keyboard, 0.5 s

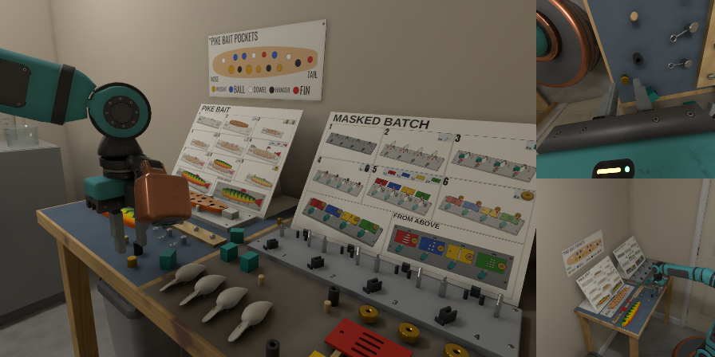R -231 252 500, 0 100 1, 64 0 77, 27. Base. Camera 300, 1 26 97, 100 -3 0

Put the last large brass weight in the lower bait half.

> a1 f11 s1
